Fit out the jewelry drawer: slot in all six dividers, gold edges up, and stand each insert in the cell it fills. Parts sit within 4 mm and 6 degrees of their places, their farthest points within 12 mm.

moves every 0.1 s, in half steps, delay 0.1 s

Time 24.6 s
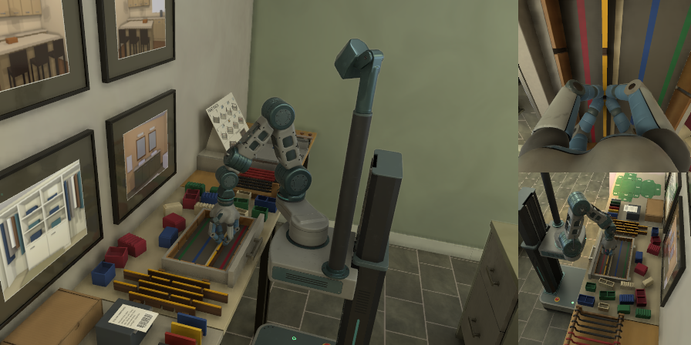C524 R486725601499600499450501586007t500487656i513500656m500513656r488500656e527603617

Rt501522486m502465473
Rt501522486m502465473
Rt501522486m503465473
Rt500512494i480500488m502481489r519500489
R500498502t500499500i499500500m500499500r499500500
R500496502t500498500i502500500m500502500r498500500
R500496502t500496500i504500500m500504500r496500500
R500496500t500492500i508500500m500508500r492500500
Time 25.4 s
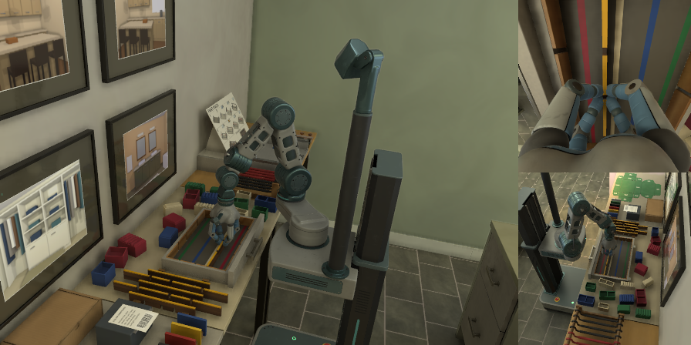C524 R486725601499600499449501586011t500485657i515500657m500515657r485500657e527603617

R500494500t500490500i509500500m500510500r490500500
R500486500t500492501r491500501
R500476500t500497501m500503501r496500501
R500472500i501500501
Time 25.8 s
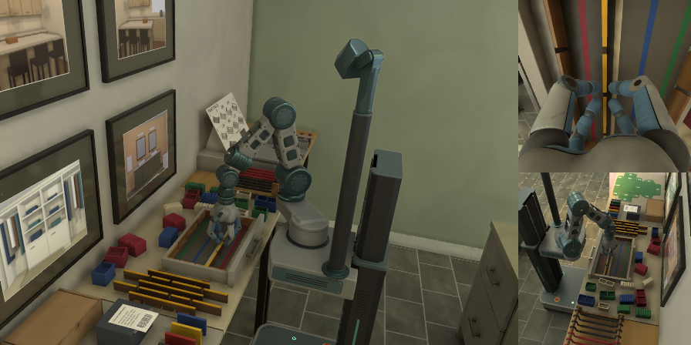C524 R486724601499600499450501586029t500476657i524500657m500524657r476500657e529602618

R500478500
R500488500
hold
hold
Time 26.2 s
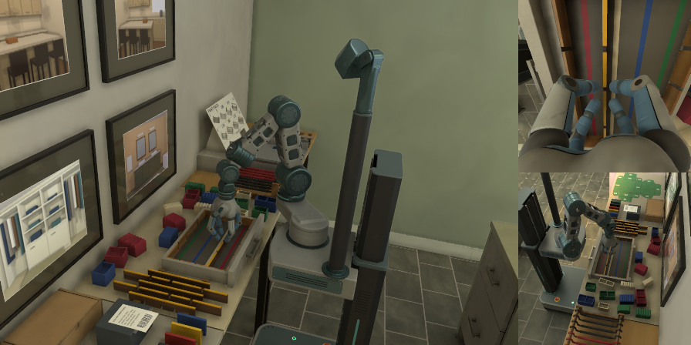C524 R486719601499600499450501586030t500475657i525500658m500524658r475500657e532601619

hold
R498492498500498500500t500502500i496500499m500496499r503500499
R498484496500496500500t500508497i487500495m500487495r512500495
R498486492500488500500t500503499i495500498m500495498r504500498
R493494486500478500500t500509496i486500494m500487494r513500494
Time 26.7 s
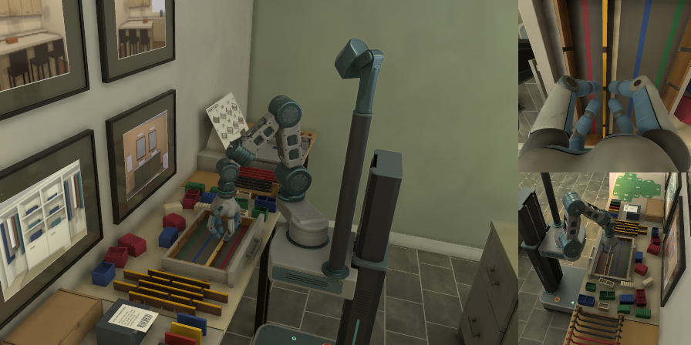C524 R485717601499600499448501586024t500478657i521500657m500521657r478500656e533601620

R489500479500470500500t500500501i499500500m500500501r500500501
R484502469500466500500t500506497i490500495m500491495r509500496
R480500455502462500500t500496503i508500504m500508504r493500504
R473500443502460500500r494500504
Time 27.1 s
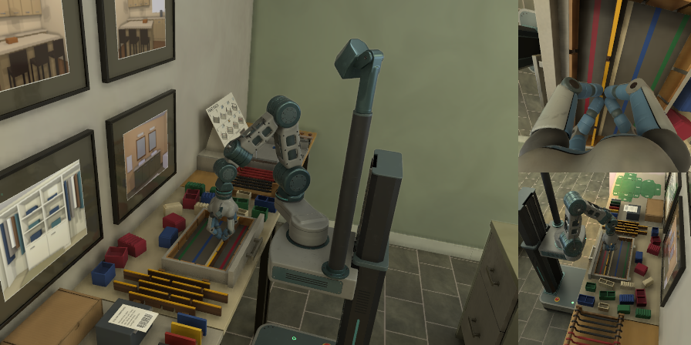C524 R483717596499600498433501574011t500483655i513500653m500513654r486500654e531601618

R468500430500460500500
R464500422500460500500
R459500412500462500500
R455500404500462500500
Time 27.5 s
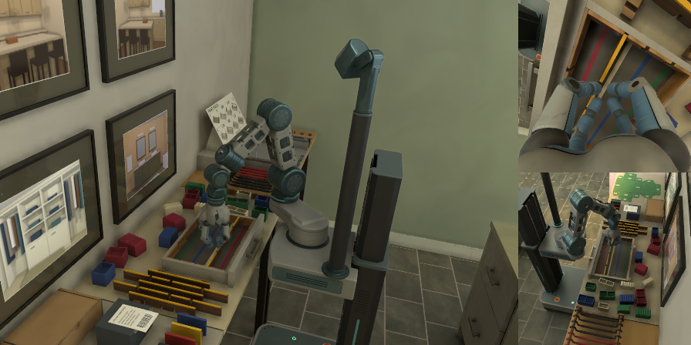C524 R477717582500600499414500551021t500480658i520500657m500520657r480500657e522603610

R453500398500460500500e447524443
R453500398500460500500
R453500398500462500500
R451500398500462502500
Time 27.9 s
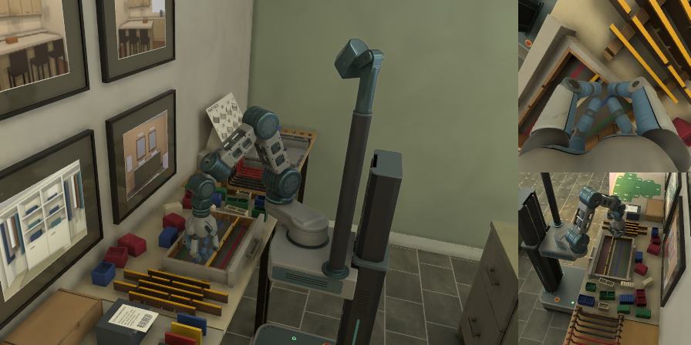C524 R468717562501600500403501525022t500480658i520500657m500520657r480500657e511607598

R455502402498460502500
R457500408498460502500
R461500416500462500500
R464500424500462500500
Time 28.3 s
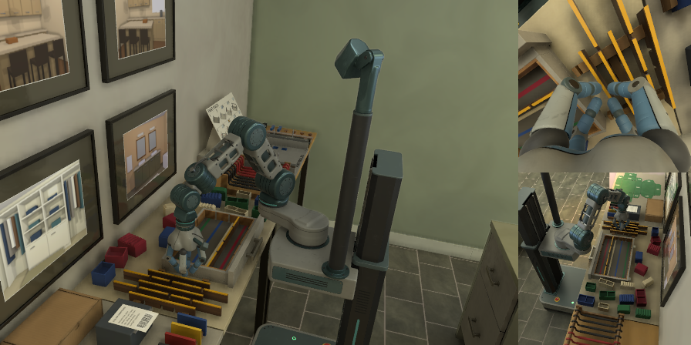C524 R458717541500600500400500496022t500480658i520500657m500520657r480500657e501612584

R471500437500460502500
R477500451498460502500
R484502463498464502500
R487508473500468502500
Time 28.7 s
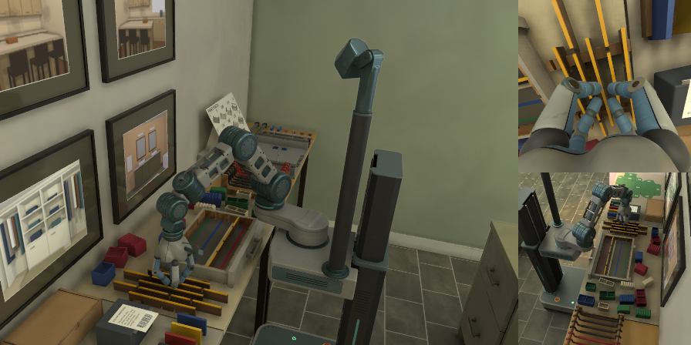C524 R452717527501600500405501468022t500480658i520500657m500520657r480500657e495617573

R491516482500476500500
R496522492500484500500
R498518496
R500510500500496500500
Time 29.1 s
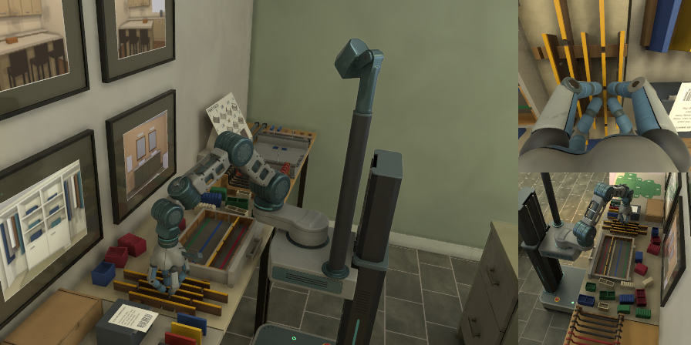C524 R450720523500600500413501451022t500480658i520500657m500520657r480500657e492620569

R500504500
hold
hold
R502504500
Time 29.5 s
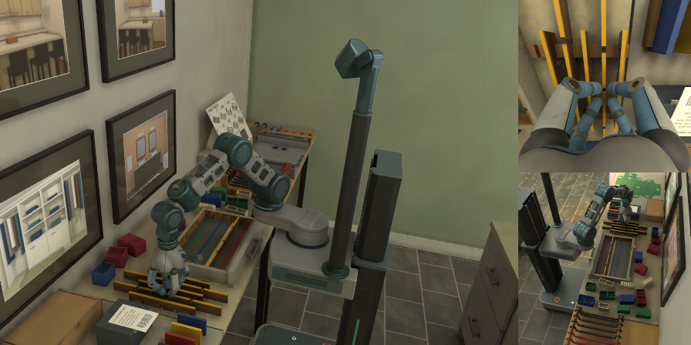C524 R449721523500600500414501449022t500480658i520500657m500520657r480500657e492621569

R502510502e502510506
R500520502e498514502
R500526502
R500524498
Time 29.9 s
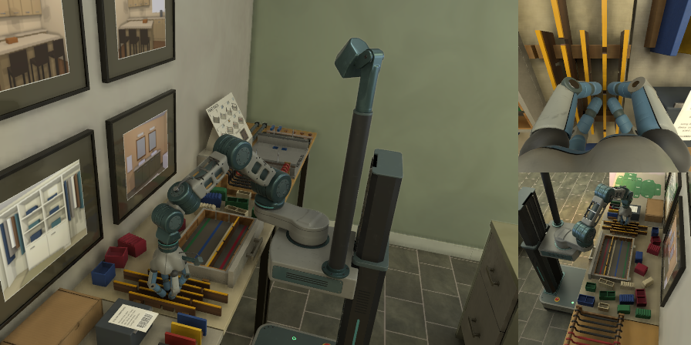C524 R450724523500600500414501450022t500480658i520500657m500520657r480500657e492622569

R500516498
hold
hold
hold
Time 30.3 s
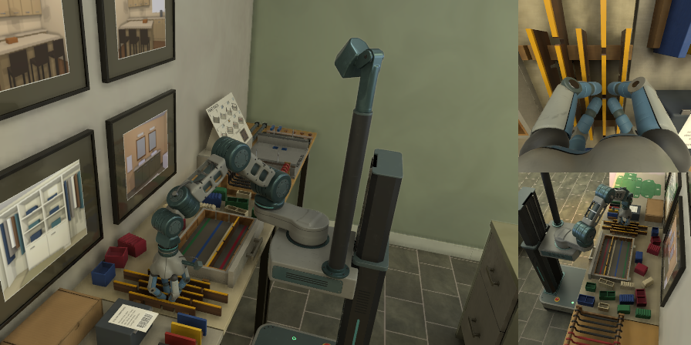C524 R450727523500600500414501450022t500480658i520500657m500520657r480500657e491624568

Rt500505500i496500500m500496500r505500500
hold
Rt500505500i495500500m500496500r505500500
Rt500506500i495500500m500496500r505500500
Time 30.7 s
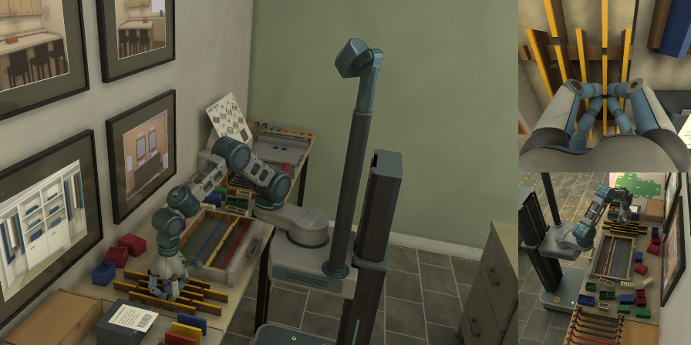C524 R450727523500600500414501450015t500484658i517500657m500518657r483500658e491624568

Rt500501500i501500500m500498500r501500500
Rt500510494i486500492m500485492r515500491
Rt500519487i471500481m500471481r529500480
Rt500526482i462500471m500463471r538500470
Ri464500473m500464473r535500473
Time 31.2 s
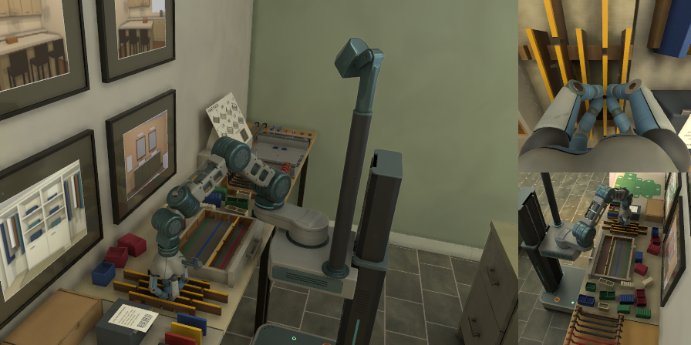C524 R450727523500600500414501450008t500487656i514500656m500514656r487500656e491624568

Rt500523484
Rm500466474
Rt500523485
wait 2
R500492500
R500480500
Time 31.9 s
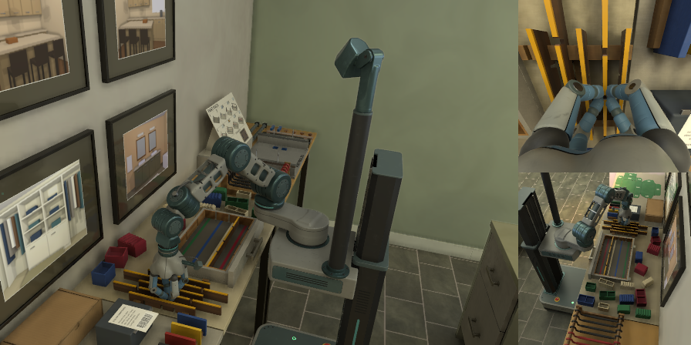C524 R450727523500600500414501450007t500488656i514500656m500514656r488500656e491624568

R502456502500502502500
R502434504500506502500
R502428508500516500500
R503438516500526498500
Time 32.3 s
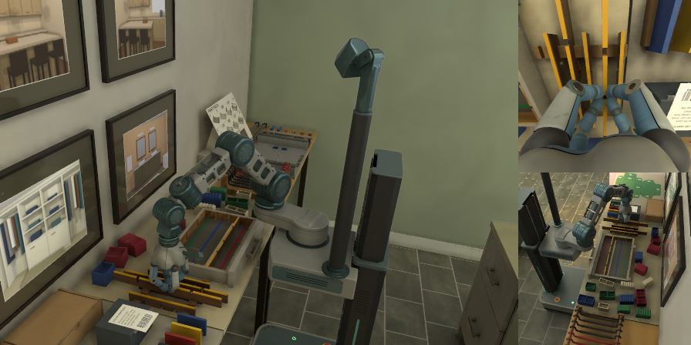C524 R450717523499600500412500452007t500488656i514500656m500514656r488500656e493620570

R507462526500534500500
R512484537500538500500
R519496553500540500500
R521500565500540500500
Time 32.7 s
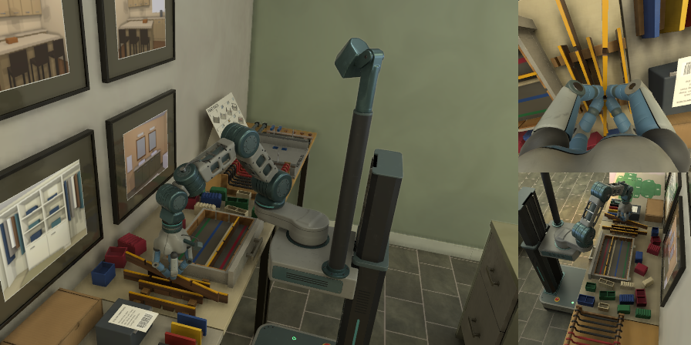C524 R452710530500600500403500476007t500488656i514500656m500514656r488500656e497615576

R526498579500540500500
R529498589500538498500
R531500598500538498500
R534500604500538500500
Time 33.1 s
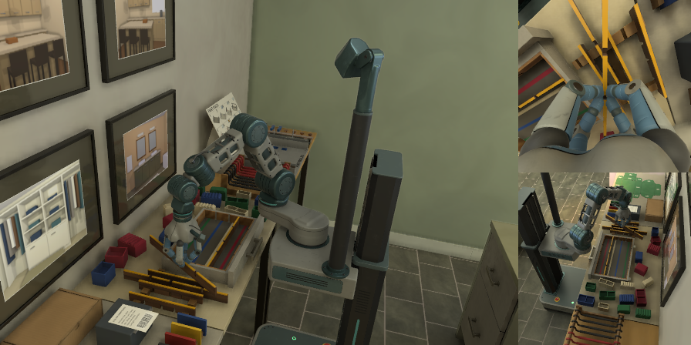C524 R457710547500600500400500504007t500488656i514500656m500514656r488500656e503610587

R534500606500540500500
R534498608502540498500
R534500608502540498500
R534500604500538500500
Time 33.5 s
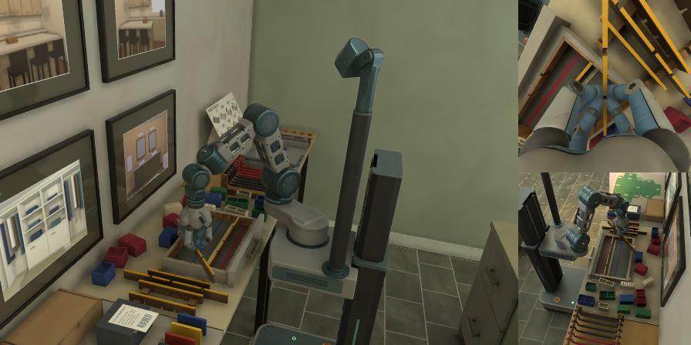C524 R464710569500600500406500533007t500488656i514500656m500514656r488500656e512605601

R533500600500538500500
R531498594502538500500
R526498583502540498500
R522500571500540498500t500522486m501465473
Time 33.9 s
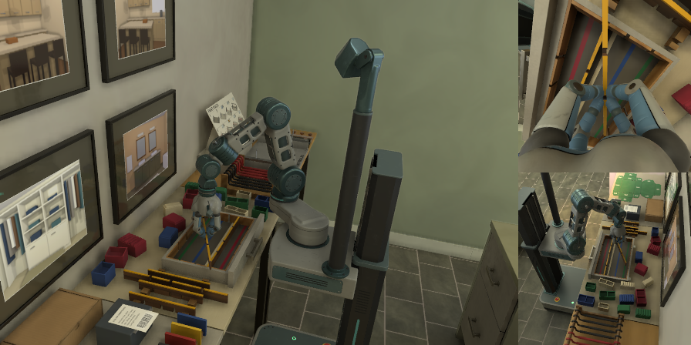C524 R471710590499600500418500558007t500488656i514500656m500514656r488500656e523602613

R517500557500540500500
R514500545502538500500
R510502530502534500500
R507508520500530500500e509506510
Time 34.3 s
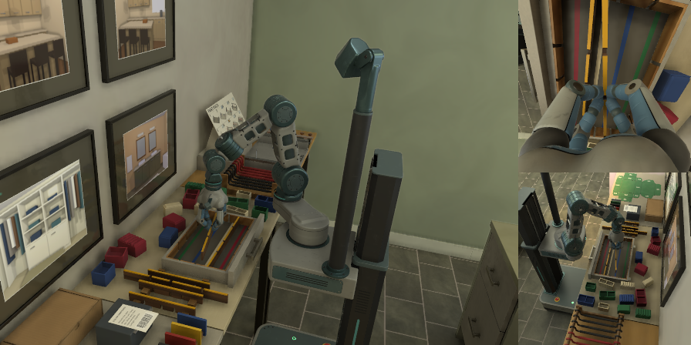C524 R474710601500600500438500578007t500488656i514500656m500514656r488500656e529601618

R503516512500522500500
R504520506500512500500
R500518500
R498510498
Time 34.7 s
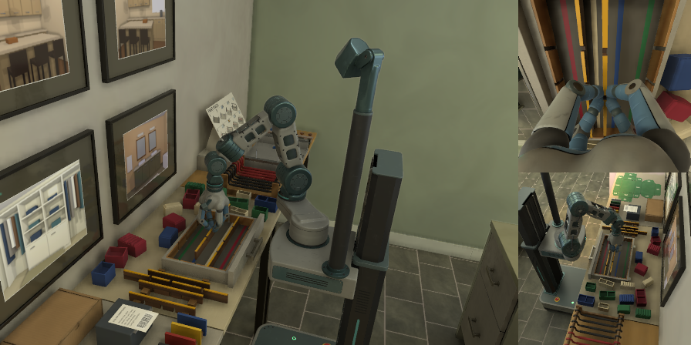C524 R475713603500600500449500586007t500488656i514500656m500514656r488500656e529602619

R500504500500500500500
hold
hold
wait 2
R498502500502500500500
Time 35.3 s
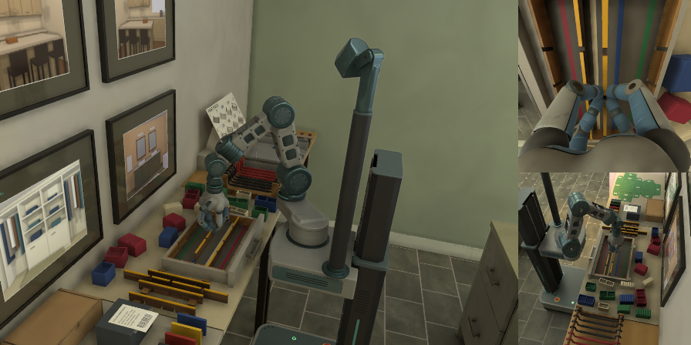C524 R475714603500600500449500586007t500488656i514500656m500514656r488500656e527602619

R496504500506502500500
R496504500
R498506498504500498500
R500506500
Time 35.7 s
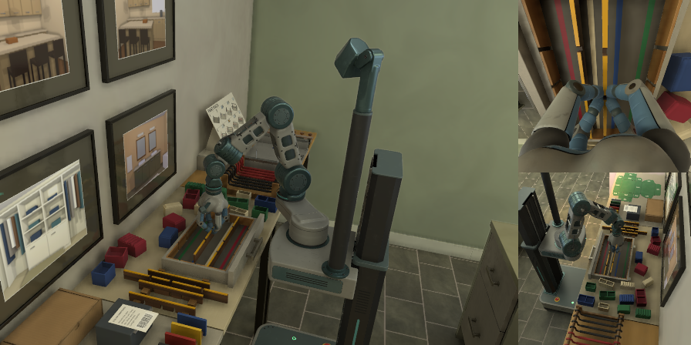C524 R475715603500600503450498587007t500488656i514500656m500514656r488500656e526602618

R502506500
R504504500
R508502498
R508502498
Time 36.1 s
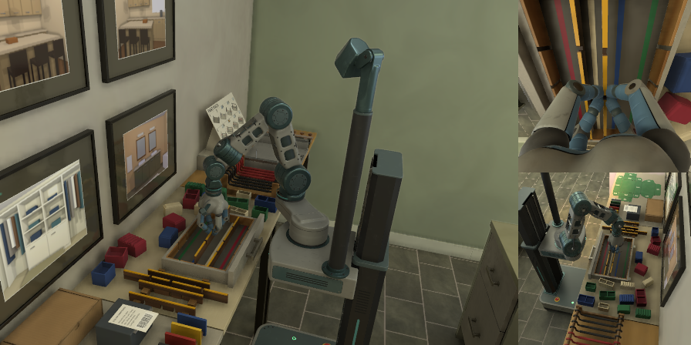C524 R475716603501600503450498586007t500488656i514500656m500514656r488500656e525603617

R508504498
R504506498498500500500
R498508498496500500500
R494506498496500500500
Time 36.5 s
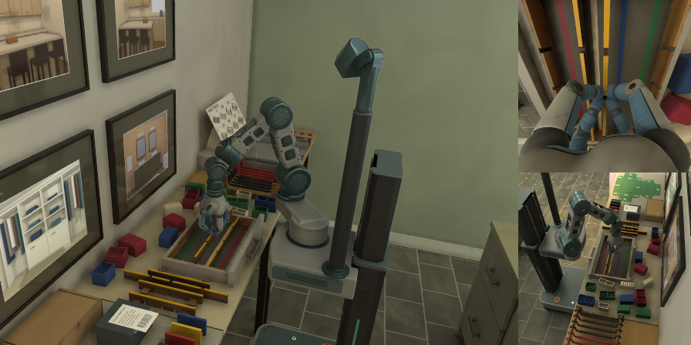C524 R476717603501600503450498587007t500488656i514500656m500514656r488500656e525602617

R494504498496498502500
R494504498498496502500
R494504500
R496506500498498500500
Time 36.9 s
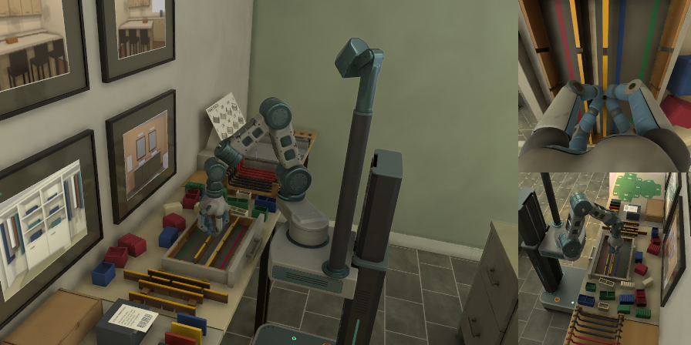C524 R475718603500600501449499586007t500488656i514500656m500514656r488500656e525603618

R502506500498500500500
hold
hold
hold
R502502500
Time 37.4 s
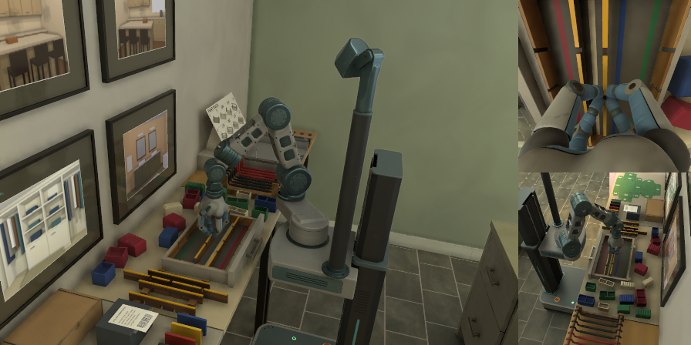C524 R475719603500600500449500586007t500488656i514500656m500514656r488500656e524603618

R502508500i465500472m501465472
R502516500498500500500
R500522500
R500524500
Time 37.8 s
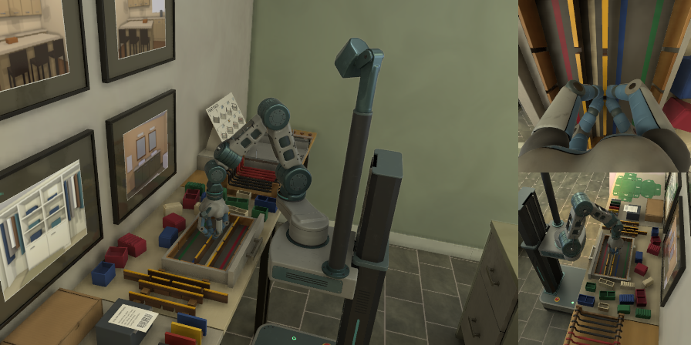C524 R475722603500600499449500586007t500488656i513500656m500514656r488500656e523604618

R500524500
R500518498
R500510498
R500504500
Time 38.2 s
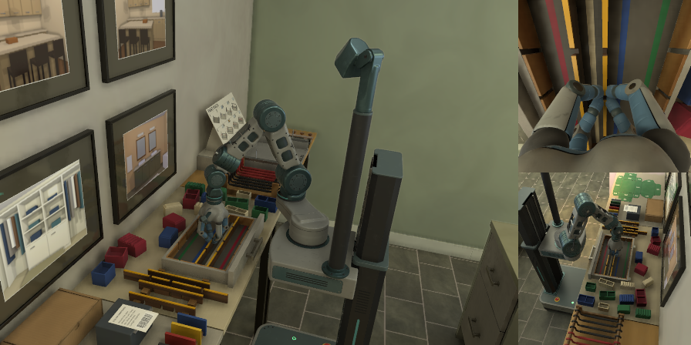C524 R475726603500600499449500586007t500488656i513500656m500514656r488500656e520605617

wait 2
R500500500t500517490i472500481m501472481r527500482
R500498500t500506497i490500495m500490495r510500495
R500496500t500499500i501500500m500501500r499500500
R500496500t500497500i503500500m500503500r497500500
R500494500t500495499i504500499m500504499r495500499
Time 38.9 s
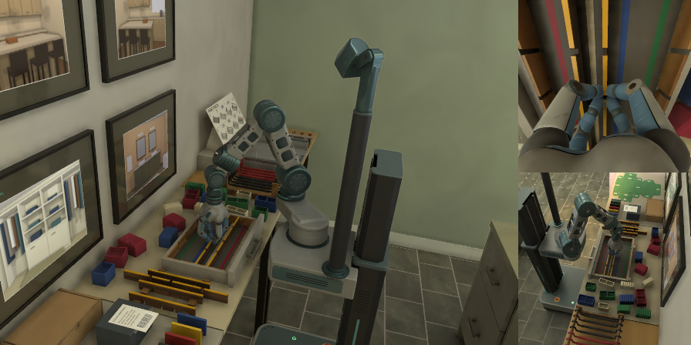C524 R475726603500600499449500586010t500486656i515500656m500515656r486500657e520605617

R500492500t500490500i509500500m500509500r490500500
R500482500t500489501i511500501m500511501r489500501
R500472500t500493501i507500501m500506501r492500501
R502474500t500498501i502500501m500502501r497500501
